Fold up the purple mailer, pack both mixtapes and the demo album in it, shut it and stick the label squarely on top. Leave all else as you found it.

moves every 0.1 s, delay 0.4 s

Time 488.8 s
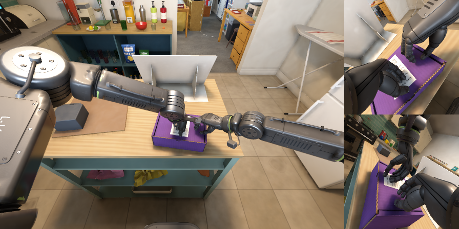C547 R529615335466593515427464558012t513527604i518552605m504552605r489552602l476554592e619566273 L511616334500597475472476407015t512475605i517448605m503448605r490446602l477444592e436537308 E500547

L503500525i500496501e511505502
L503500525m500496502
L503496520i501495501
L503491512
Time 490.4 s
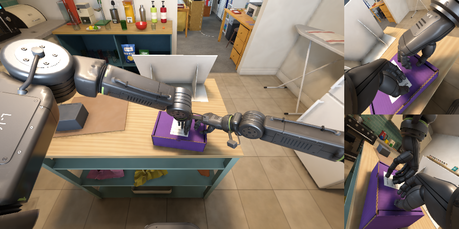C547 R529615335466593515427464558012t512527605i518552605m504552605r489552602l476554592e619566273 L516612331501597476472477407016t512475605i517447605m504446605r490446602l477444592e440534308 E500547

L502500518
L503500522
L503500524
L503500525i501498501m500498501
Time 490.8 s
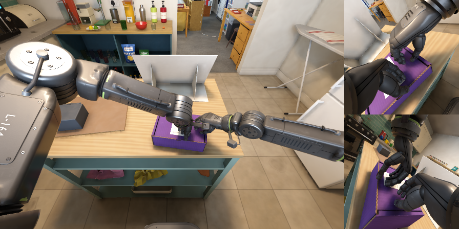C547 R529615335466593515427464558012t513527604i518552605m504552605r489552602l476554592e619566272 L516615328500597476472477407015t512475605i517447605m504447605r490446602l477444592e440536309 E500547

L503500525m500497501e509506502
L503500525e510506502
L503500524i500497501e510506502
L503500525i500496501m499496502e510508502
